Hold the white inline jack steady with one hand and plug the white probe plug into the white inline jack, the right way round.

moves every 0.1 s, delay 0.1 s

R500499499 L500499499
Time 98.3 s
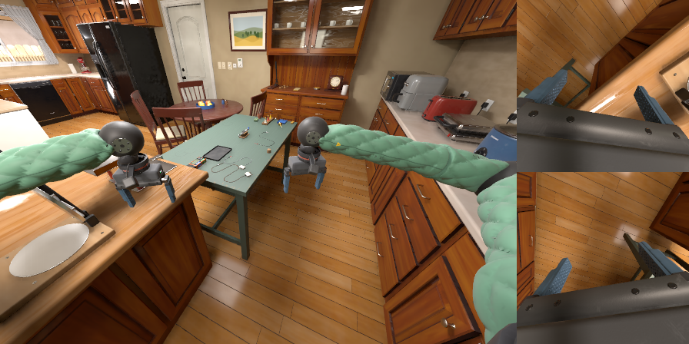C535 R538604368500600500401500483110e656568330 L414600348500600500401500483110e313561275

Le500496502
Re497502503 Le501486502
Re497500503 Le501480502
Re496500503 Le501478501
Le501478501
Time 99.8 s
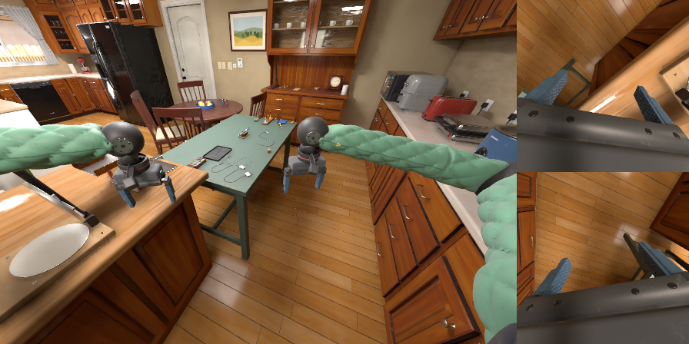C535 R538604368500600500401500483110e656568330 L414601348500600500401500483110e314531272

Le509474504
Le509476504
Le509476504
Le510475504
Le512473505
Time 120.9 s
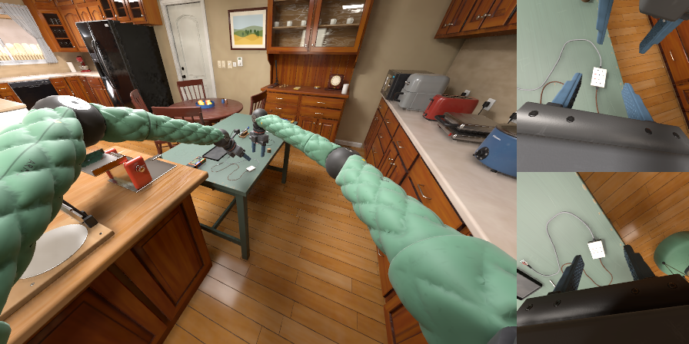C536 R499629475496600496568500427066e572579370 L481629466550575544566500425066e391533343

done
